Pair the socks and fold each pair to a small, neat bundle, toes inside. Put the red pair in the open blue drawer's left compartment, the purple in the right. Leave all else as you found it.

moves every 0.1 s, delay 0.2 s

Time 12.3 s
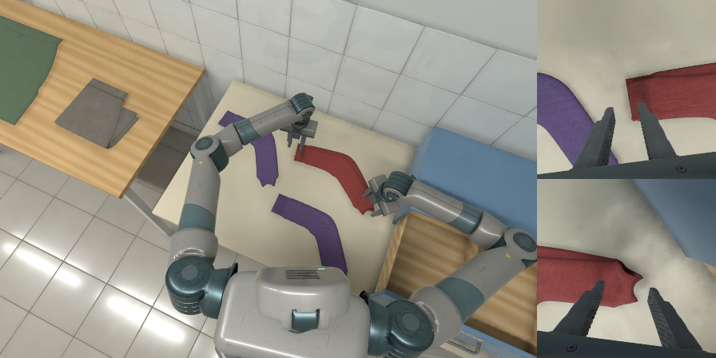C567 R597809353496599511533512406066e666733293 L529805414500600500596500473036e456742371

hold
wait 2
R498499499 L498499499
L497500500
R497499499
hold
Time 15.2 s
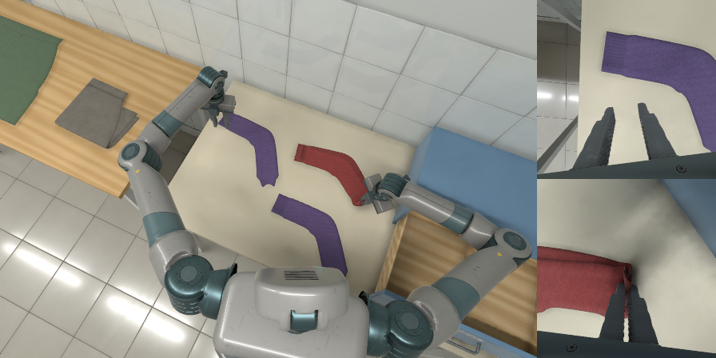C567 R594816360494598518533519408007e664739295 L453792430501600500599499483036e405731360

R499501502 L436499514
R497495504498500499490 L441499513501497500500
R495486507495500498500 L449499511
R490471512490500497500 L463498507
R487458516487500496500 L475498504500499501500
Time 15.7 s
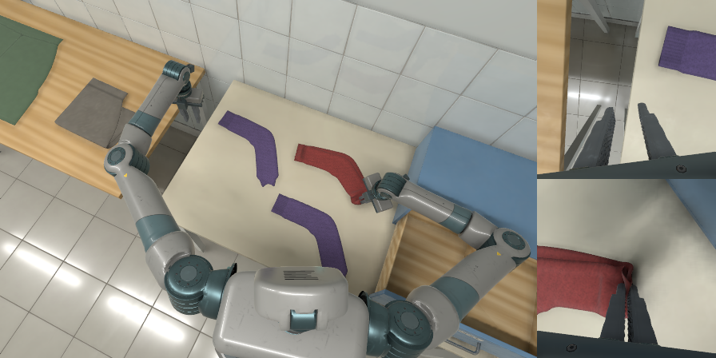C567 R593816361493598519533520408005e663739295 L425792437500600500599499486036e398729356

R486457516487500495500 L488498501
R489464512490500496500e477477537
R493479506494500497500
R498489502497500499500
hold
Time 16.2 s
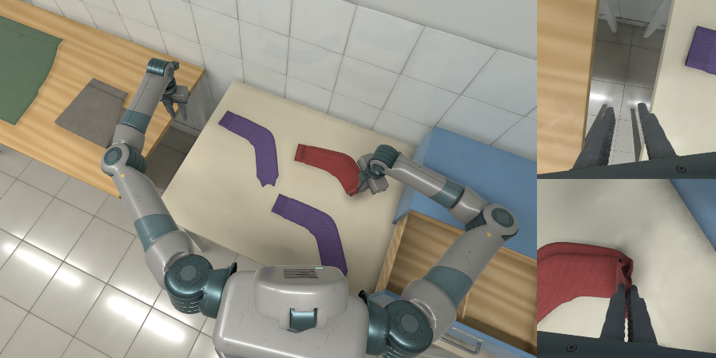C567 R589803367498600504533504406005e655731311 L414792439500600500599500488036e397728355

hold
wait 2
L500499499
R501500499
R502501498
hold
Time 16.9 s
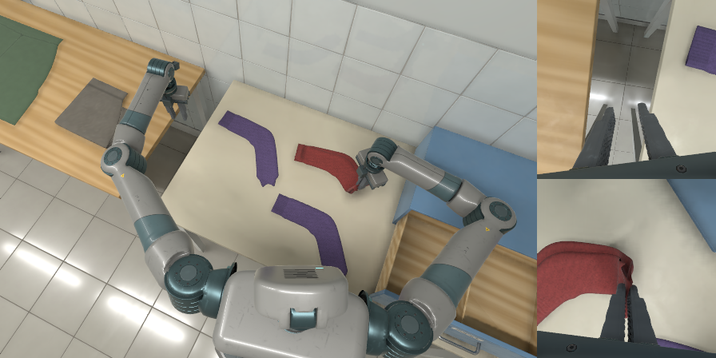C567 R588799369500600500533500406005e653729314 L414792439500600500599500488036e397728355

hold
R501499499
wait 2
R495493505499497499500
R489487513497493499500
R478480527494486497500
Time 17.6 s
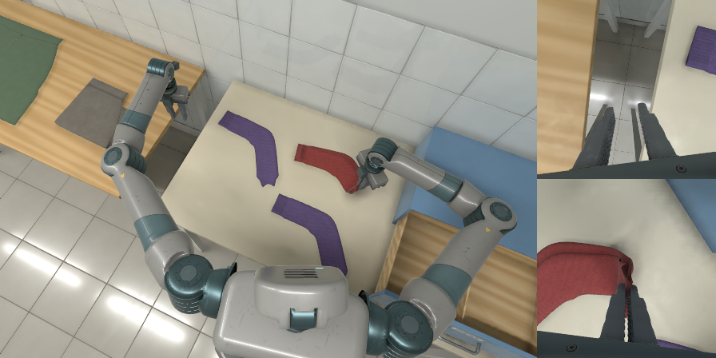C567 R588800369500600500533500406005e653729313 L414792439500600500599500488036e397728355

R470479538492480496500
R462486547491476494500
R460496551491474493500
R459512552491473492500
R461525551492473491500
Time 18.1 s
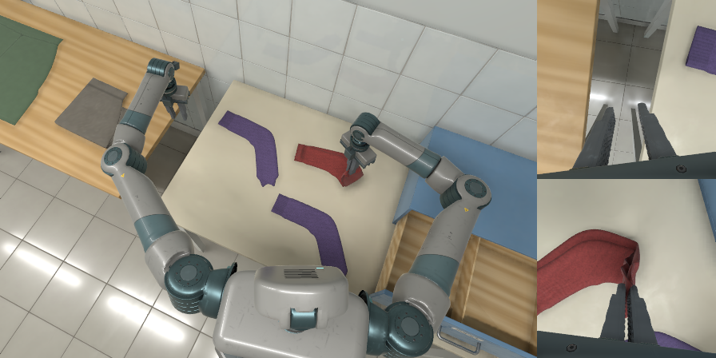C567 R577793383506599490556488418005e638724329 L414792439500600500599500488036e397728355

R466537545494476492500
R473542538497480493500
R483536525499487495500
R490525515500492497522
R491513510
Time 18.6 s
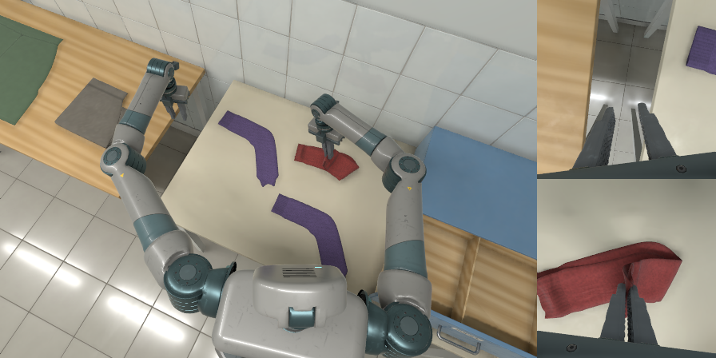C567 R561806403522596483578472444005e599727346 L414792439500600500599500488036e397728355

R487505510501498500534
R484498510
R482494510501498501500
R476486509503494503500
R469480508505489507500e491488504
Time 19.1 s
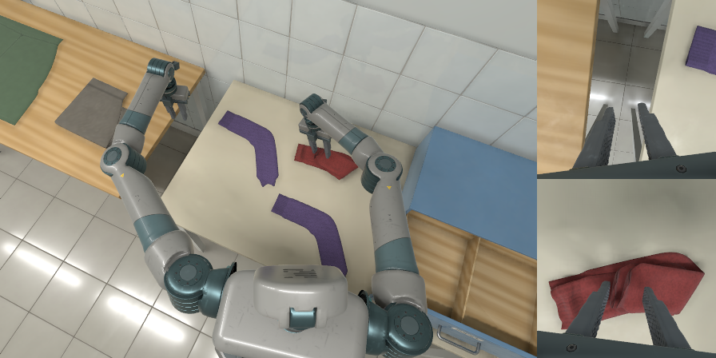C567 R555811409525596484580470448050e584730348 L414792439500600500599500488036e397728355

R461481507506485510500e497488502
R459488506506483511500
R464495505504486510500
R474498503503490507500
R486499501501495504500
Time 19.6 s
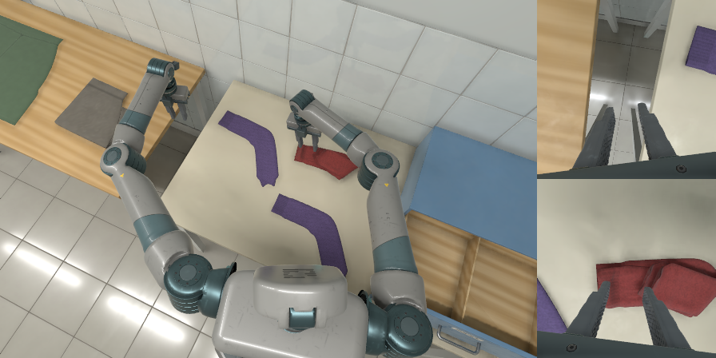C567 R540804413516599494591483463050e581726349 L414792439500600500599500488036e397727355

hold
hold
hold
hold
hold
hold
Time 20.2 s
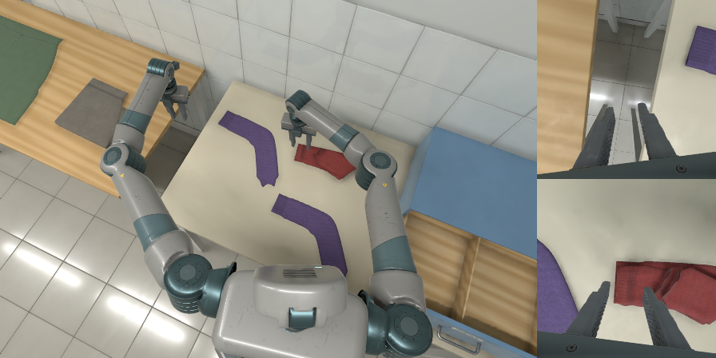C567 R535804414511599496594488469050e579726349 L414792439500600500599500488036e397728355

R502498498
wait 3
R498506498
R496515499
R495525498
R496530499
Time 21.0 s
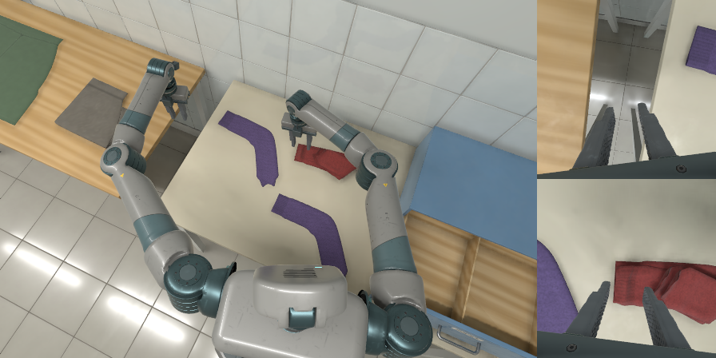C567 R535805414511599496594488468050e580727349 L414792439500600500599500488036e397728355

R498527498
R501519498501499500493
R504510497500499499500
R507503497500500497483
R511503496499500496500
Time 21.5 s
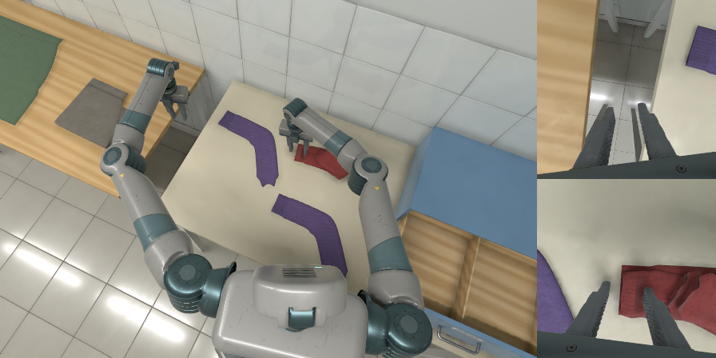C567 R533815414511599496594488469050e575733348 L414792439500600500599500488036e397728355

R513502495499500495490
R515503494498500495490
R514502494498500495490
R513503495499500496490
R508502496499500497494
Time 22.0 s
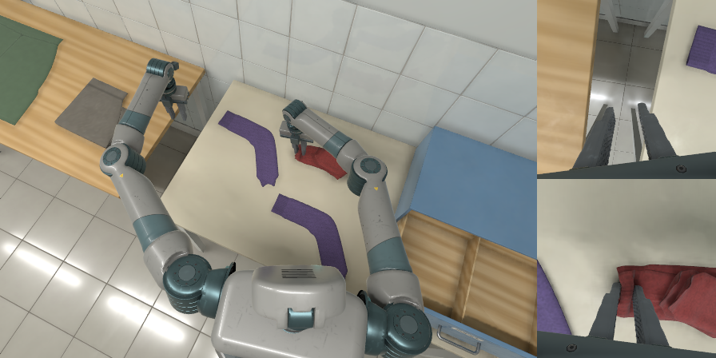C567 R535816413515599495594484469021e575733348 L414792439500600500599500488036e397728355

R506503497500500499494
R504502497
R504502497
R504501497
R507496496500501502490
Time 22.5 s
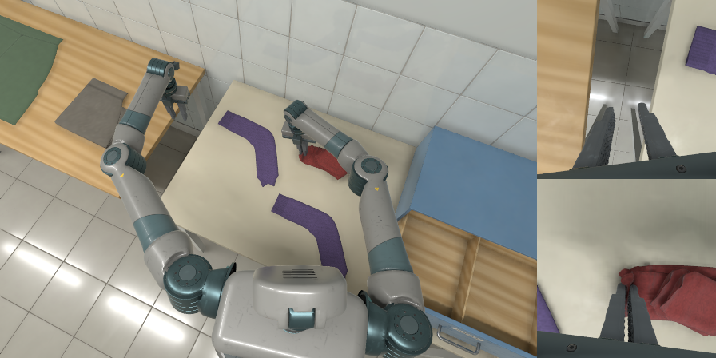C567 R539816412518598494593481470006e576733348 L414792439500600500599500488036e397728355

R510487495501501505500e526492500
R516473493503500509500
R520461492504500513500
R519460491504500513500
R516466493503500511500
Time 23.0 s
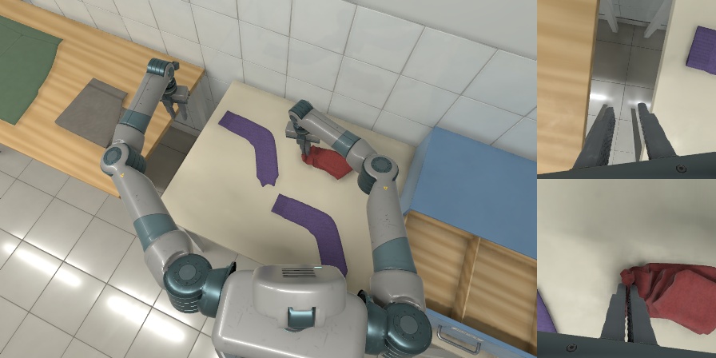C567 R541813411514599496594485469005e585731348 L414792439500600500599500488036e397728355

R509479495501500507500
hold
R501497499500500501500
hold
hold
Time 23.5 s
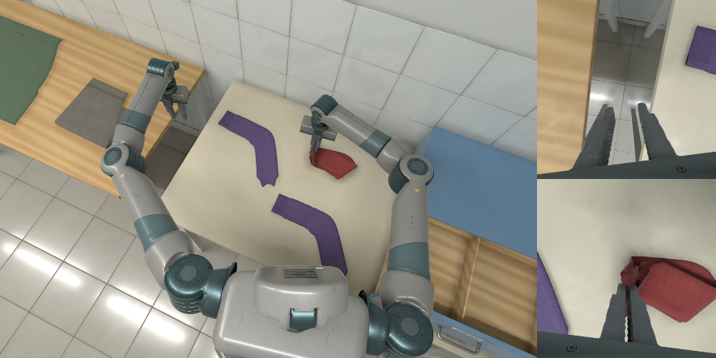C567 R547801409500600500595500469005e604727345 L414792439500600500599500488036e397728355

hold
R508493495501501502500
R517488491502503504500
R533482483503505508500
R546482477503506511500
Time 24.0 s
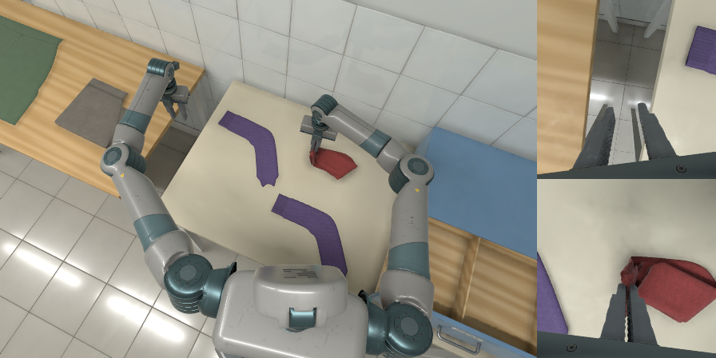C567 R548801409500600500595500469005e605727345 L414792439500600500599500488036e397728355

R555488473504507512500e574504461
R557498472504508513500e571510455
R555513472505508512500e565517450
R551526474505507512500e555523450
R542533479504505509500e541524456
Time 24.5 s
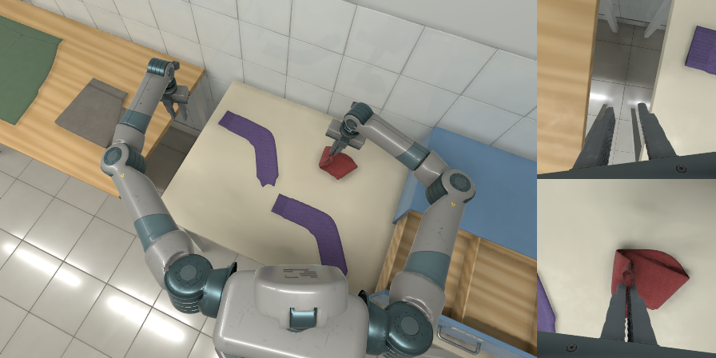C567 R566795400486599507591516461005e633727332 L414792439500600500599500488036e397727355

R532531484503504507510
R521522489502502503506
R516512491501501501514
R514504491
R516499490500500500508
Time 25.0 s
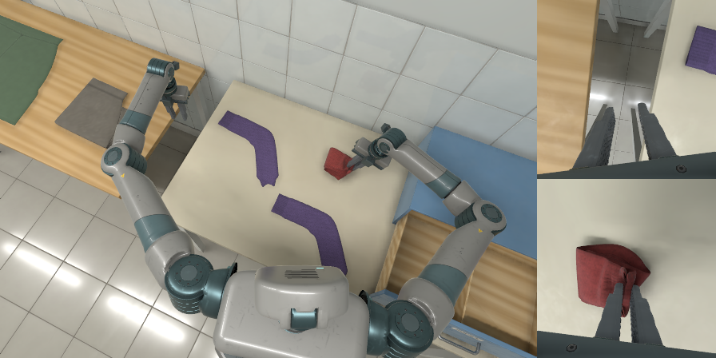C567 R584807392474596514584530455011e651736313 L414792439500600500599500488036e397728355

R514491491
R510482494499501500500
R495473503497506496500
R480469511494514491525
R463475520489529486500e448492556
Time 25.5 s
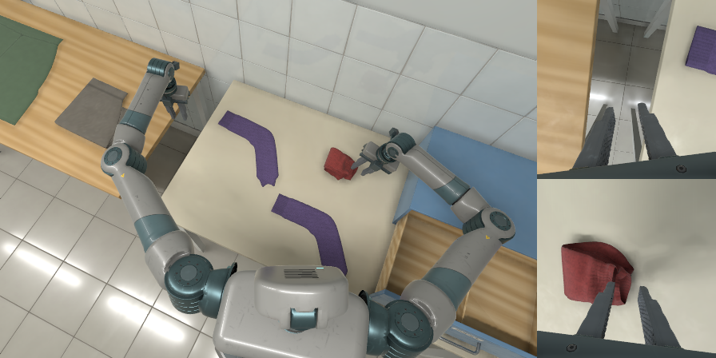C567 R589807389474595514584530455036e655735309 L414792439500600500599500488036e397728355

R456485523485544484530
R460494520485555488500
R472497514489561492531
R486499505494564496500
R495499501497564499506
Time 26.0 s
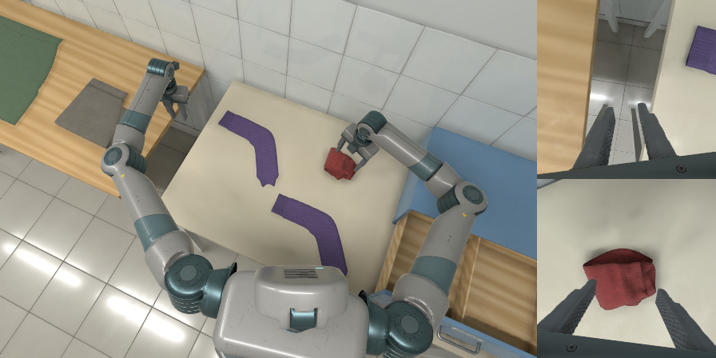C567 R576797397495600505557507418091e635731329 L414792439500600500599500488036e397728355

R500499499499560500500
R500500499500552500500
R500500499500536500500
R500499499501520500500
R501499499501508500500
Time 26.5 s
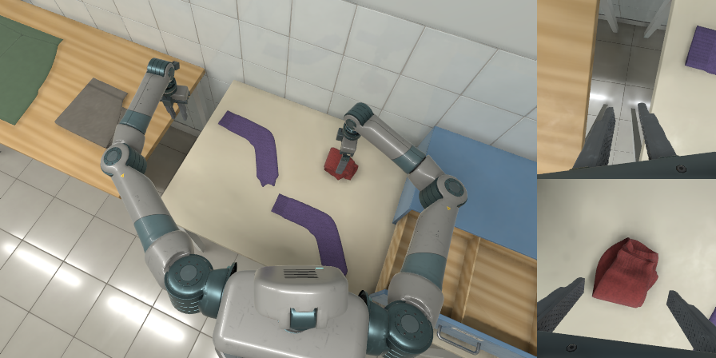C567 R572797398500600500469500405126e628734333 L414792439500600500599500488036e397728355

hold
hold
hold
R503510499
R505522499e499508498
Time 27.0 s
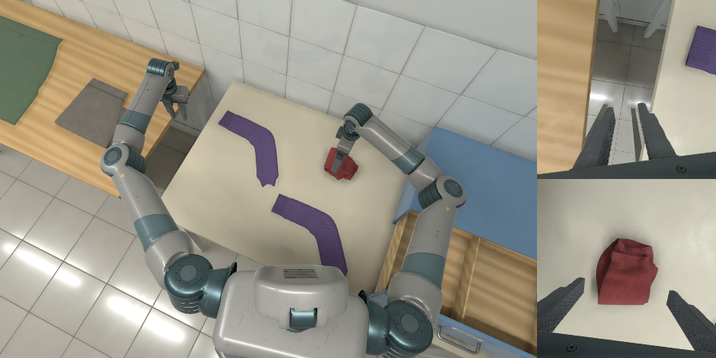C567 R572797398500600501453501412126e627735333 L414792439500600500599500488036e397728355

R506539499
R505547499500500500500
R503544499
R501532499500500500481
R500516500
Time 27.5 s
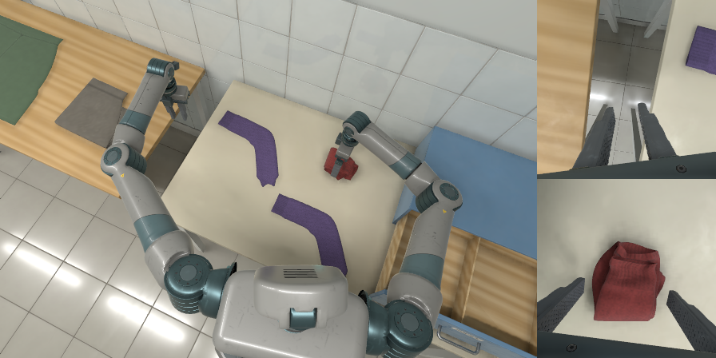C567 R574811398500600500453500412126e627740332 L414792439500600500599500488036e397728355

R499505499501500500480
R499501499
R499501499500500500490
R499501500500500500490
R499501500500500500490
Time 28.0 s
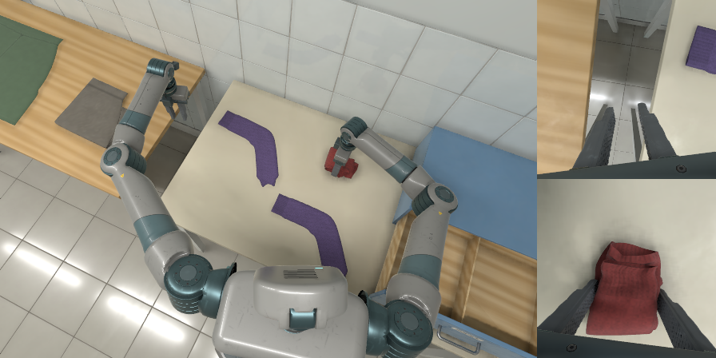C567 R574817398500600500453500412088e626744331 L414792439500600500599500488036e397728355

R499501500501500500490
R499501500501500500490
R498501500501500501490
R499501500500500501490
R499501500500500500490
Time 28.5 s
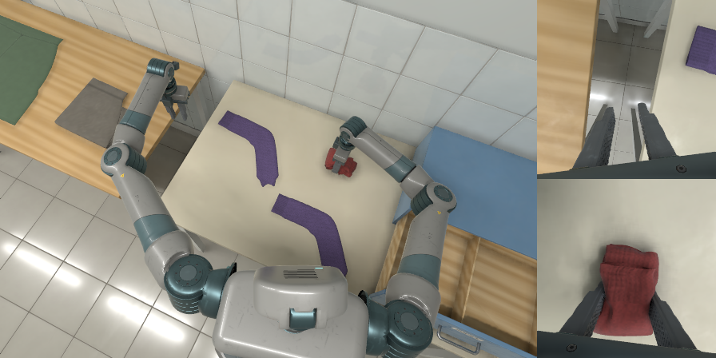C567 R573817399500600500453500412058e625744331 L414792439500600500599500488036e397728355

R499501500500500500490
R498501500501500500490
R499500499501501500490
R499496499
R500490499500500500500
